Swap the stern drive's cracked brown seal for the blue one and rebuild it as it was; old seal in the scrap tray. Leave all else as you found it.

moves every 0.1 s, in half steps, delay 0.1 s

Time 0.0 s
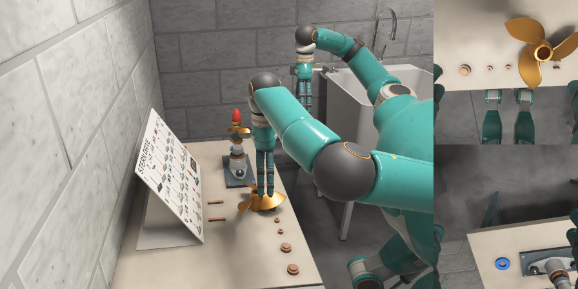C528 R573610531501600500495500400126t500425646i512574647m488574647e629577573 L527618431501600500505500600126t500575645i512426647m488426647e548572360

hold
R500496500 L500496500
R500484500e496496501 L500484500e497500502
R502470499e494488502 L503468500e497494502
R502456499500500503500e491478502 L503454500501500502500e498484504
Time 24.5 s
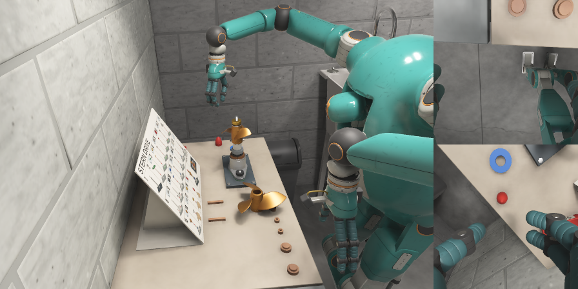C528 R499609547500600500445500416042t500470646i512529646m488529646e563545586 L560633387501600500495500600126t500575645i512426647m488426647e602556328

R524442419499526498500
R527464410499526498500e477474470
R528480404499524498500
R530494400500522500500
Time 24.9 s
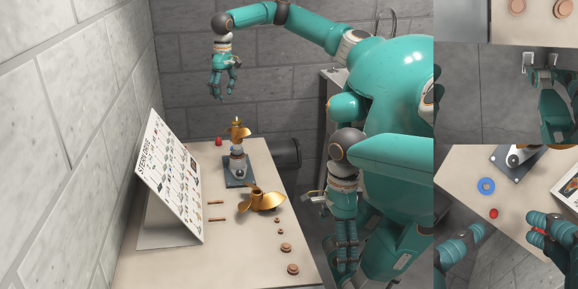C528 R505598530500600500430500429042t500470646i512529646m488529646e560539582 L560633387501600500495500600126t500575645i512426647m488426647e602556328

R530506400500520500500
R529508406499520498500
R525508414499518498500e468492457
R520506433497514500500e476488461
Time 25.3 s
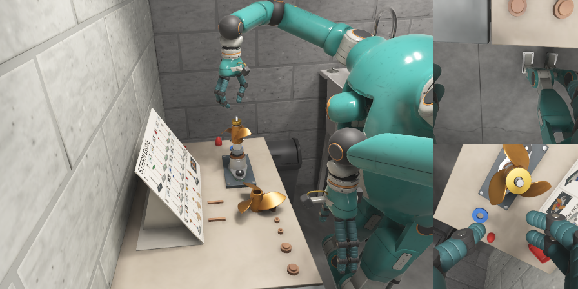C528 R511599509500600501420501440042t500470646i512529646m488529646e552537573 L560633387501600500495500600126t500575645i512426647m488426647e602556328

R515504454498508501500e483492470
R509502476500504500500
hold
hold
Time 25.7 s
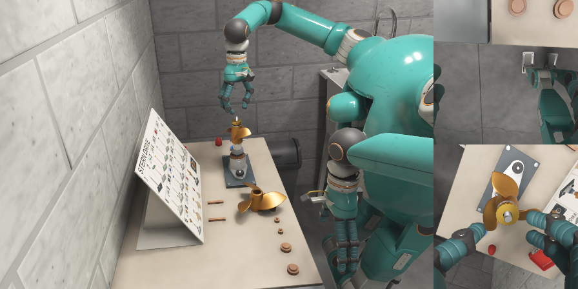C528 R514600501500600501417500444042t500470646i512529646m488529646e548536566 L560633387501600500495500600126t500575645i512426647m488426647e602556328

R498500501
R498504501t500501500
R500514500t500505499i500497500m500496500
R500526500t500502500i500498500m500498500
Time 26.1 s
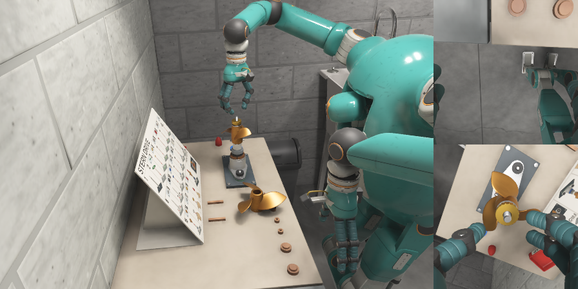C528 R514600501500600501417500444042t500470646i512529646m488529646e548536566 L560633387501600500495500600126t500575645i512426647m488426647e602556328

R500534500t500506498i500496499m500495499
R500540500t500499500i500500501m500500501
R500538500m500501500
R500532500i500501501
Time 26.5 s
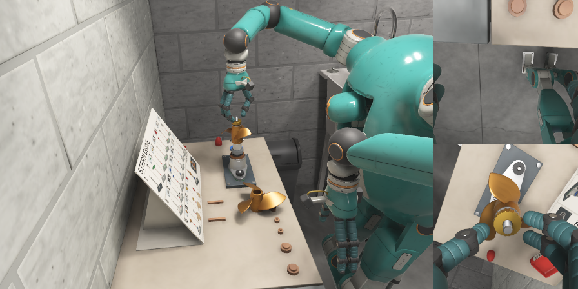C528 R514608501500600501417500444035t500474645i512526646m488526647e547539567 L560633387501600500495500600126t500575645i512426647m488426647e602556328

R498518501
hold
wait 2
R500500500500498500500t500504500i500494499m500496500
R500500500500496500500
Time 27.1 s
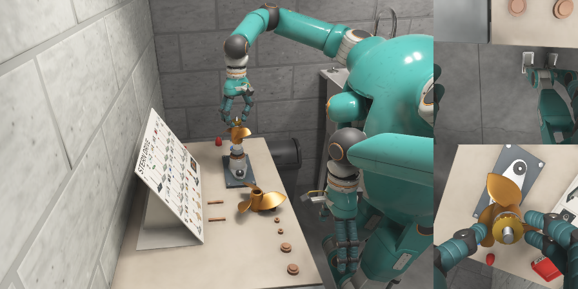C528 R514611501500600501417500444038t500472645i512527647m488527646e547541567 L560633387501600500495500600126t500575645i512426647m488426647e602556328

R500500500500494500500t500504500i500494500m500496500
R500500500500494500500t500504500i500495500m500496500
R500500500500494500500t500504500m500496500
R501500502500494500500t500504500i500501500m500496500
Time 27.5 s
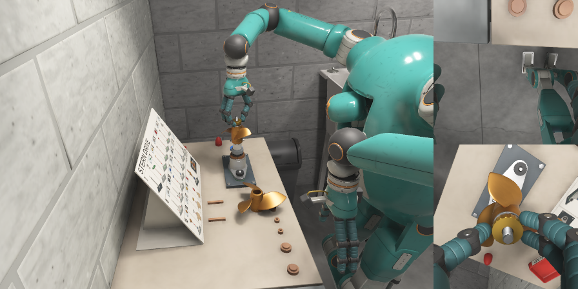C528 R514611501500600500419500441029t500477645i512522647m488523646e547541567 L560633387501600500495500600126t500575645i512426647m488426647e602556328

R501500502500494500500t500505498i500495498m500497499
R501500502500492500500t500516494i500485495m500488496
R500500500500476500500t500523489i500478492m500481493
R500500500500454500500t500518493i500483494m500485495
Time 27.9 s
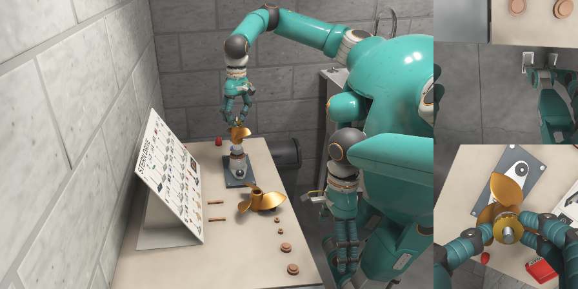C528 R514611501500600500422500437024t500480645i512521646m488521646e547541567 L560633387501600500495500600126t500575645i512426647m488426647e602556328

R500498500500424500500t500519492i500482494m500485495e500502500
R500498500501398502500m500484495
R500498500501384502500
R500498500503382500500e498508501
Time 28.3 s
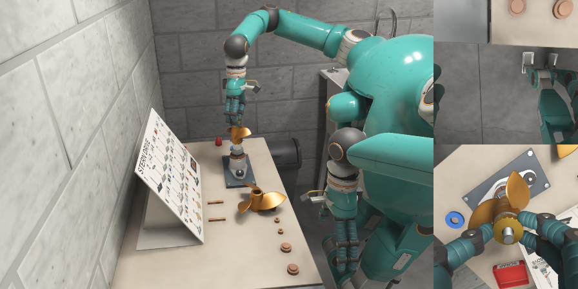C528 R514611501500600500464500407023t500480645i512520646m488520646e547543567 L560633387501600500495500600126t500575645i512426647m488426647e602556328

R500498500503382500500t500520491i500482493m500484494
R500498500503384500500t500522491i500481493m500483494
R502498499503384500500t500521491e497508500
R502498499503384500500i500482493m500484494
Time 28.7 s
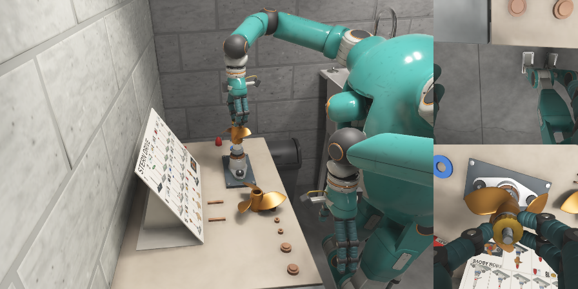C528 R513611501500600500547500412022t500480645i512519646m488520646e546545568 L560633387501600500495500600126t500575645i512426647m488426647e602556328

R502498499503382500500
R502498499500382500500t500520491i500483494m500485494e498508501
R502498499500382500500
R503498498501384502500
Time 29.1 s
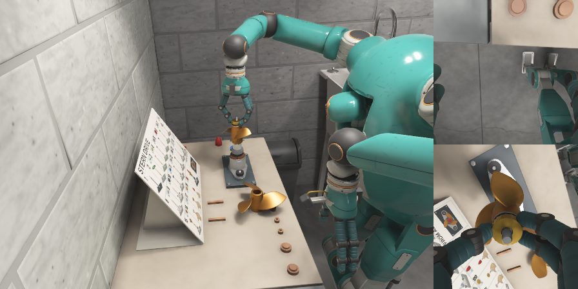C528 R513611501500600500598500478022t500480645i512519646m488519646e545547568 L560633387501600500495500600126t500575645i512426647m488426647e602556328

R503498498501384502500e497506500
R504498499503386500500
R504498499501404502500
R503498500501428502500t500522491m500486495
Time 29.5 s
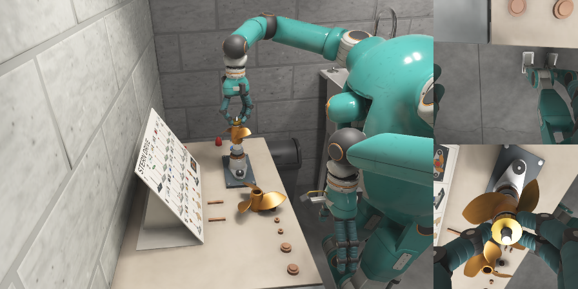C528 R513611500500600500581500558023t500479645i512518646m488519646e545549568 L560633387501600500495500600126t500575645i512426647m488426647e602556328

R503498500500460500500
hold
hold
hold
